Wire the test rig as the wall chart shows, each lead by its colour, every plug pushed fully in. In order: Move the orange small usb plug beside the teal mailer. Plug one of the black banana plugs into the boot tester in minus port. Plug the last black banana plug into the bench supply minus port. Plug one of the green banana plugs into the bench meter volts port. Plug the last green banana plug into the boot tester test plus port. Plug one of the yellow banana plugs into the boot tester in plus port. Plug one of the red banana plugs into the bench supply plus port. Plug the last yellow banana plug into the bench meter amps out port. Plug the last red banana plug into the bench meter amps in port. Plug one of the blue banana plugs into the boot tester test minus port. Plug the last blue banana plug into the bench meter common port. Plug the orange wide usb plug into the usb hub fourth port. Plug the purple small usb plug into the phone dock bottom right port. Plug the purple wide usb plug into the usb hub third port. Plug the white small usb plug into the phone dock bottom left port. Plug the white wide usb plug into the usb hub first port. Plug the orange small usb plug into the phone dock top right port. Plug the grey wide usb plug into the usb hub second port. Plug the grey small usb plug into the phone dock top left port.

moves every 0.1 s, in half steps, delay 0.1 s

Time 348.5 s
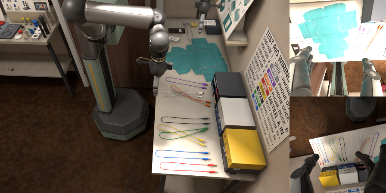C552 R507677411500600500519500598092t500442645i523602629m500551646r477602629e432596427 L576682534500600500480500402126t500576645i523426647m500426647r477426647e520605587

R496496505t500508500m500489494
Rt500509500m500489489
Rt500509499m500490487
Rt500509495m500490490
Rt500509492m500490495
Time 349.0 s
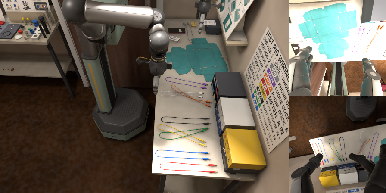C552 R507677412500600500519500598062t500453645i523602629m500533634r477602629e432596427 L576682534500600500480500402126t500576645i523426647m500426647r477426647e520605587

Rt500509489m500490498
Rt500509488m500490500
Rt500509491m500489500
Rt500508495m500495500
R495500498499504498500t500507498m500495499
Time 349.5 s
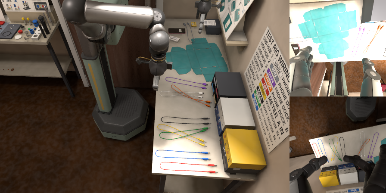C552 R507677412500600500520500598032t500468630i523602629m500518631r477602629e432596427 L576682534500600500480500402126t500576645i523426647m500426647r477426647e520605587

R488502491501508497500t500506500m500498500
R480506484503510496500t500507501m500498500
R477510479504514495500t500506500
R472516474504518495500t500505500
R468522472504520495500t500505500
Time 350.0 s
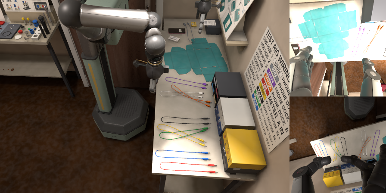C552 R503679407503600502529497596020t500477629i523602629m500515631r477602629e426601423 L576682534500600500480500402126t500576645i523426647m500426647r477426647e520605587

R465530474506524494500t500505500e464532476
R463538475508526493500t500502500
R464546476510526492500t500502498i500499501m500495498r500499501
R467554482511526494500t500501500i500501500m500499500r500501500
R472564490514526497500t500501500m500499500
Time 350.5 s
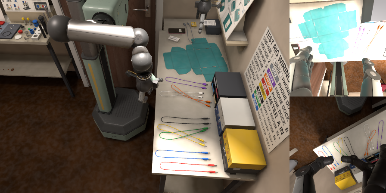C552 R494690399511599509550487585013t500482628i523602630m500513630r477602630e413614415 L576682534500600500480500402126t500576645i523426647m500426647r477426647e520605587

R480572502514526497500t500502501m500502501e475576463
R490580515517524498500t500502500e479586461 L499500503
R499584528518520499500e491590464
R510582538516516500500e505590468
R519582551516514500500e514590472
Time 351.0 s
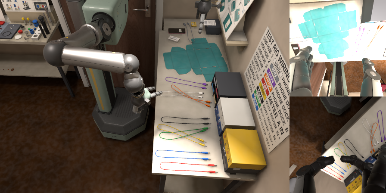C552 R491712402516596522567473569013t500483629i523603629m500514631r477603629e409637406 L576682533500600500480500402126t500576645i523426647m500426647r477426647e520606587

R530578563515510503500e526592472
R541574574514506504500e540592473
R547566581511504503500e553582480
R553554587508500502500
R555544591505496504500
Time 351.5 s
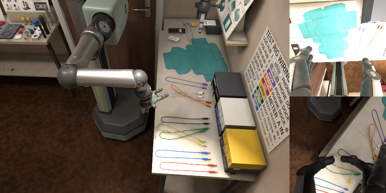C552 R502733420515593533573467560013t500484629i523603629m500514631r477603629e420659400 L577682534500600500480500402126t500576645i523426647m500426647r477426647e520605587

R553538592502494504500e581554494 Le499502494
R551528588499492503500e584538499
R553516587494490501500e589522504
R548512583491490500500e589514508
R542504573488490500500e582506512
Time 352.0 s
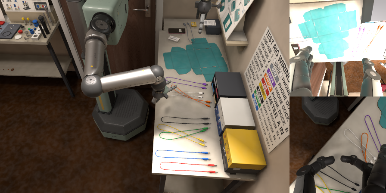C552 R517741444510594533570470565013t500484629i523603629m500514631r477603629e443668400 L577682534500600500480500402126t500576645i523426647m500426647r477426647e520605587

R536502565487490501500e584496515
R533498555486490499500e576488518
R529494544485492497500e570484519
R525492537484492495500e561480519
R521492530484494495500e556476519
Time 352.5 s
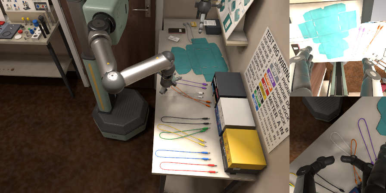C552 R527742459508597521563479574013t500484629i523603629m500514631r477603629e462665405 L577682534500600500480500402126t500576645i523426647m500426647r477426647e520605587

R518492524485494497500e550476520
R515492519486496496500e540480519
R512490514489496497500e533484514
R508492510491496496500e523484513
R506494506494498497500e516488509
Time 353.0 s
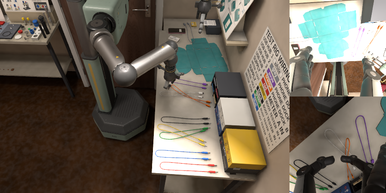C552 R532740464510599509559486579013t500484629i523603629m500514631r477603629e472659409 L577682534500600500480500402126t500576645i523426647m500426647r477426647e520605587

R503496505
R500498504497500499500
hold
hold
R497518499e502502499
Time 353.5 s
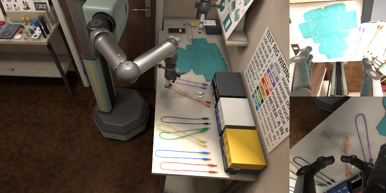C552 R532740464511599507559488580013t500484629i523603629m500514631r477603629e473658410 L577682534500600500480500402126t500576645i523426647m500426647r477426647e520605587

R495540498e503500501 Le504502495
R493560495e502514499
R494570494e505528502
R497566499
R501552506
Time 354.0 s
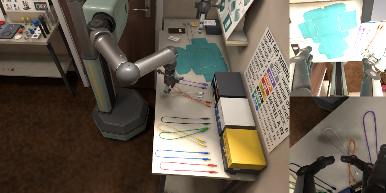C552 R532754463511599506559488580013t500484629i523603629m500514631r477603629e474663410 L577682534500600500479500402126t500576645i523426647m500426647r477426647e520606587

R507532517
R514518526
R518508529
R518504529
R517502527
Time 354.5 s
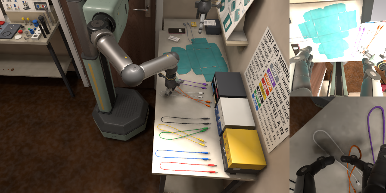C552 R535762468511599506559488580013t500484629i523603629m500514631r477603629e480666415 L577682534500600500480500402126t500576645i523426647m500426647r477426647e520605587

R515504524
R513506523
R511504519
R506486511
R501468502
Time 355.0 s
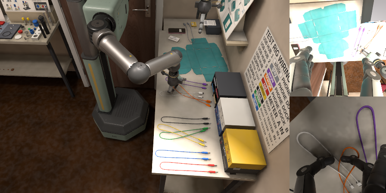C552 R539763473511599507559488580013t500484629i523603629m500514631r477603629e485667418 L577682534500600500480500402126t500576645i523426647m500426647r477426647e520605587

R503458496
R509458491
R522468486500494500500e506478503
R534480479499486498500
R554482470498480496500
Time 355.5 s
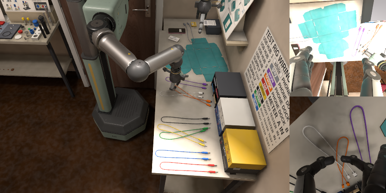C552 R543754470512599507556488582013t500484629i523603629m500514631r477603629e485662418 L576682534500600500480500402126t500576645i523426647m500426647r477426647e520606587

R571482459498478496500
R580480454498478496500
R580478454498478496500
R579478452498476496500e536480533
R579478452497476495500
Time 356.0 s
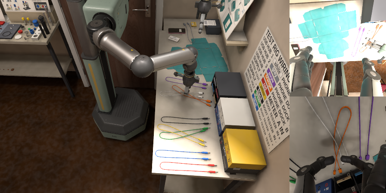C552 R564749458513599509537487592013t500484629i523603629m500514631r477603629e491658423 L577682534500600500480500402126t500576645i523426647m500426647r477426647e520605587

R576480456497478495500
R569484460496480497500
R553484468496484497500
R535486481498490496500
R516490491
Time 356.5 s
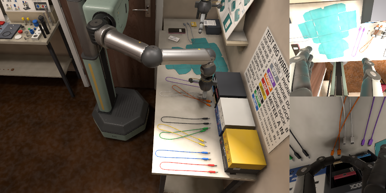C552 R582745447513599510519488597013t500484629i523603629m500514631r477603629e501656434 L577682534500600500480500402126t500576645i523426647m500426647r477426647e520605587

R502496499499498498500
R496498502
hold
hold
hold
R499520503500502500500t500499500m500502500
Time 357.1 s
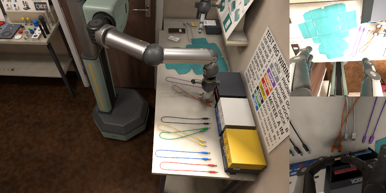C552 R583744447514598510517488598013t500484629i523603629m500514631r477603629e501656434 L577682534500600500480500402126t500576645i523426647m500426647r477426647e520605587

R501542502
R503562501500504500500
R505570497499506498500
R502562499
R500544500
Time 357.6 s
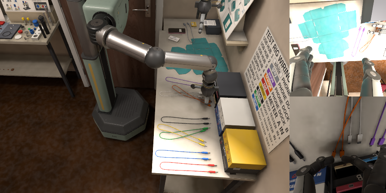C552 R585759446514599509521488597016t500483629i523603629m500516631r477603629e503665438 L577682534500600500480500402126t500576645i523426647m500426647r477426647e520605587

R500534500
R501528502
R498516501
hold
Rt500503501m500497500
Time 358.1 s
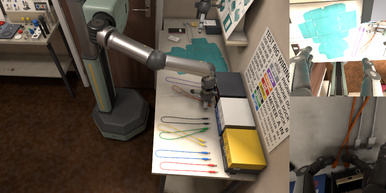C552 R586766446515598509521488597015t500483628i523603629m500516631r477603629e505669440 L576682534500600500480500402126t500576645i523426647m500426647r477426647e520605587

R498502501t500504501m500495500
Rt500504501
Rt500503501m500495500
Rt500502501m500495500
Rt500502501m500495500
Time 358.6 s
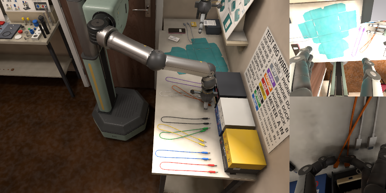C552 R586767445515598509521488597004t500488628i523603629m500510631r477603629e505669440 L576682534500600500480500402126t500576645i523426647m500426647r477426647e520605587

Rt500503501m500495500
Rt500503501m500495500
Rt500499500m500499499
R498502505t500501499i500498502m500495497r500498502
R500502504t500503498i500495505m500492495r500495505
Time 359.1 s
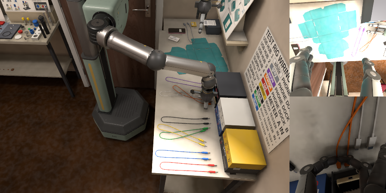C552 R586767445515598509521488597000t500490628i523603629m500506631r477603629e505669441 L576682534500600500480500402126t500576645i523426647m500426647r477426647e520605587

Rt500505498i500494505m500491495r500494505
Ri500493505r500493505
R499500503i500494505r500494505
Ri500493505r500493505
hold
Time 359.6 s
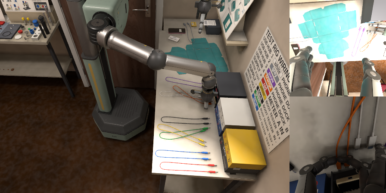C552 R586767445515598509521488597000t500490628i523594636m500506631r477594636e505669442 L576682534500600500480500402126t500576645i523426647m500426647r477426647e520605587

Ri500494504r500494504
Ri500493504r500494504
hold
hold
Ri500493504
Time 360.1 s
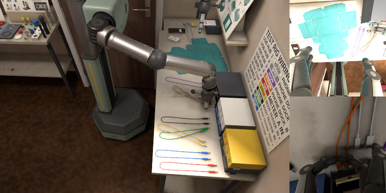C552 R587767446515598510521487597000t500490628i523589640m500506631r477585642e505669442 L577682534500600500480500402126t500576645i523426647m500426647r477426647e520605587

R496492500498500501500
R494476501
R492462507
R488454516t500504498i500496502m500493496
R481450524t500502499i500498501m500495497r500501499
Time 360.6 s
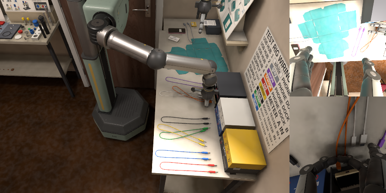C552 R585760447515599509521488597000t500490628i523582643m500506631r477585643e504665438 L577682534500600500480500402126t500576645i523426647m500426647r477426647e520605587

R474446532i500500499r500503498e487464480
R473446538i500504498
R470446541i500505497m500496498
R468450545i500505497r500502498
R463458548
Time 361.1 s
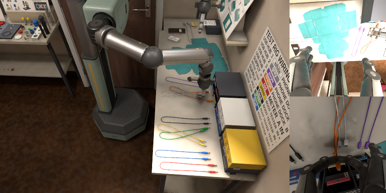C552 R578746457515599509521488597000t500490629i523585641m500506631r477587641e499656431 L577682534500600500479500402126t500576645i523426647m500426647r477426647e520605587

R461466549501492502500
R463476545501474502500
R457482551500456504500
R444484565500444504500
R434486580500438504500i500501500m500495497r500499501
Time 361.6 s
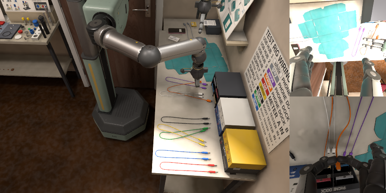C552 R566739471510599512491489599000t500490629i523587640m500506631r477589639e496652429 L577682534500600500480500402126t500576645i523426647m500426647r477426647e520605587

R428488585502436504500t500503499i500499501r500498502e507476512
R427486588502436504500t500503498i500497502m500494496r500496503e512462521
R428488585500436504500t500504498i500495503m500493496r500495503e517470527
R432494588500436504500i500495503m500492495r500497502e524480535
R436500588499436503500i500495502m500493496r500497501
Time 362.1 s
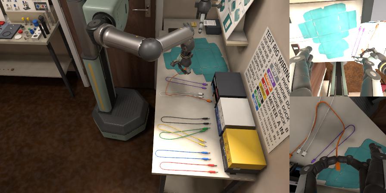C552 R547737495499599515436488576000t500490629i523583643m500505631r477584642e499645434 L576682534500600500480500402126t500576645i523426647m500426647r477426647e520605587

R442504589499436503500i500497501m500494497
R446506589499438503500
R448510588497438504500t500503498r500498501
R447510586497436504500t500502499i500503499m500496498r500501500
R453512576499438503500i500505498r500503498
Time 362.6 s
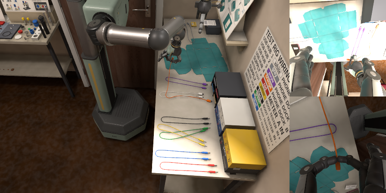C552 R532739519488599509404487525000t500490629i523581643m500505631r477582643e509643451 L577682534500600500480500402126t500576645i523426647m500426647r477426647e520605587

R463512561500442500500i500505497r500504497
R470520546500456500500i500504498r500504498e519496560
R477530538498474501500t500503499i500502499m500495497e517508548
R481542528500488500500r500501500
R487554518m500496497
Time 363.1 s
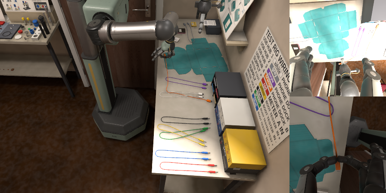C552 R525747531486599503401486490000t500490629i523587641m500505631r477587641e514645465 L577682534500600500480500402126t500576645i523426647m500426647r477426647e520605587

R493560508i500501499
R495564503r500501499
R496558500t500502499i500502498m500497498r500502498
R497546499t500498499i500508495m500501498r500508495
R498528501t500495500i500513491m500507499r500512491
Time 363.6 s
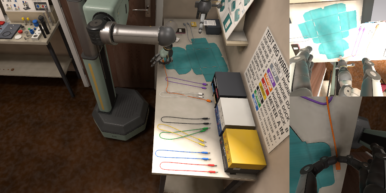C552 R524763532486599504401486490000t500490629i523590639m500506631r477590639e516656468 L577682534500600500480500402126t500576645i523426647m500426647r477426647e520605587

Rt500494500i500513490m500509500r500512491
Rr500509493
Rt500497500
R499486498
R499468498
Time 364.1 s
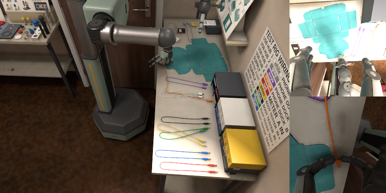C552 R524764532486599504401486490013t500484629i523602629m500515631r477603629e516657468 L577682534500600500480500402126t500576645i523426647m500426647r477426647e520605587

R498458492500502500500
R497458481500506500500
R498466462500520500500
R499478444500538500500e479488436
R498482426500552500500
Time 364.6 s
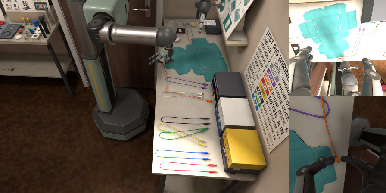C552 R524755524487599506401487506013t500484629i523603629m500515631r477603629e513651458 L577682534500600500480500402126t500576645i523426647m500426647r477426647e520605587

R498482410500560500500
R497480403500562500500
R496480402500562500500
R496480402500564500500
R498480401499564498500e427492421
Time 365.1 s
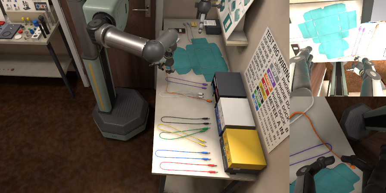C552 R524750498493599513422487561013t500484629i523603629m500515631r477603629e497651430 L577682534500600500480500402126t500576645i523426647m500426647r477426647e520605587

R499480402497562499500
R497478403498562501500
R497478403500562500500
R499480402500562500500
R499480402498562501500
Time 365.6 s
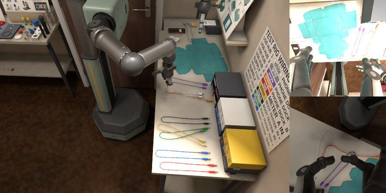C552 R524744470501599514470487594013t500484629i523603629m500515631r477603629e474651411 L576682534500600500480500402126t500576645i523426647m500426647r477426647e520605587

R499480402497564499500e432502467
R498480405497564499500e434498472
R496480406498562501500
R498480410497558499500
R498482417497554499500
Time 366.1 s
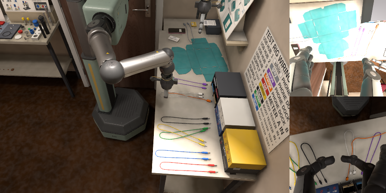C552 R524739443508599510529488595013t500484629i523603629m500515631r477603629e455652403 L576682534500600500480500402126t500576645i523426647m500426647r477426647e520605587

R499486432497544499500
R500490454498530501500
R500492475500518500500
hold
hold
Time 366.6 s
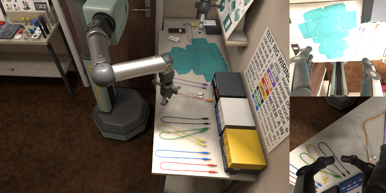C552 R524737431511599508552487584013t500484629i523603629m500515631r477603629e449653402 L577682534500600500480500402126t500576645i523426647m500426647r477426647e520605587

R497498504
hold
B500498502
B499491509
B498482518
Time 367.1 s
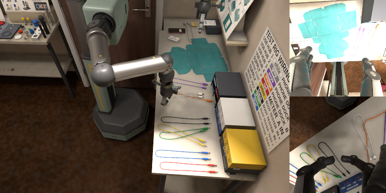C552 R525737431511599508551488585013t500484629i523603629m500515631r477603629e450653400 L576682534500600500481499402126t500576645i523426647m500426647r477426647e519605586

B498472527
B498463535
R498500496500500500500 B497456542
B497450549
B497445554
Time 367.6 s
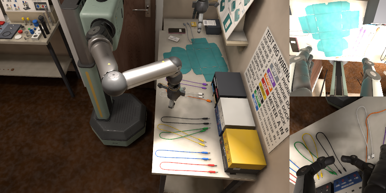C552 R536737426509599509538488592013t500484629i523603629m500515631r477603629e466653385 L572682535500600500495500400126t500576645i523426647m500426647r477426647e508605579

B497442557
B498440559
B498440558
B497441557
B497443555
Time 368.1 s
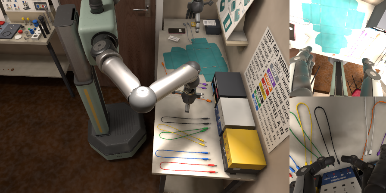C552 R554737421507599511517488598013t500484629i523603629m500515631r477603629e496653366 L565682535500600500517500402126t500576645i523426647m500426647r477426647e493606564

B497448551
B497454546
B498461539
B498468531
B498477522
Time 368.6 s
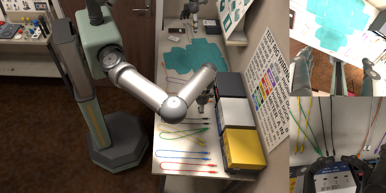C552 R568737420505599512501488599013t500484629i523603629m500515631r477603629e520653356 L560682534500600500533500406126t500576645i523426647m500426647r477426647e484605551

B499486514
hold
hold
hold
hold
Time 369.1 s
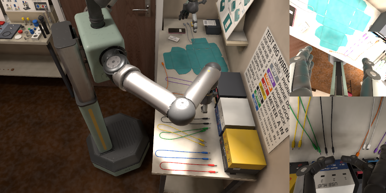C552 R570737421505599512498488599013t500484629i523603629m500515631r477603629e523653355 L559682535500600499535499407126t500576645i523426647m500426647r477426647e483605550

hold
hold
hold
hold
hold
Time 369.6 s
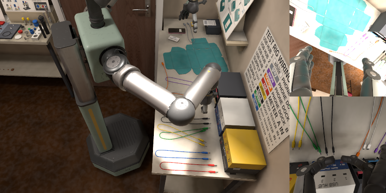C552 R570737420505599512498488599013t500484629i523603629m500515631r477603629e523653355 L559682535500600500535500406126t500576645i523426647m500426647r477426647e483605549

hold
R501518497
R504540495
R508564493
R511580494
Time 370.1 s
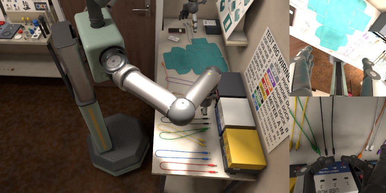C552 R572746419505599512498488599013t500484629i523603629m500515631r477603629e524655356 L559682535500600500535500406126t500576645i523426647m500426647r477426647e483605549

R509578495
R508566493
R504550495
R501540497e510508510
R500530500
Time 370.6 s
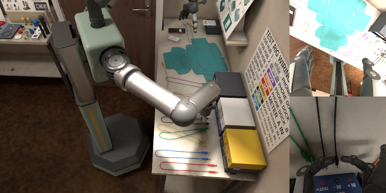C552 R574763418505599512498488599013t500484629i523603629m500515631r477603629e527660358 L559682535500600500535500406126t500576645i523426647m500426647r477426647e483605549

R503522501
R500512500
hold
Rt500504501m500496500
R500502500t500506501m500495500
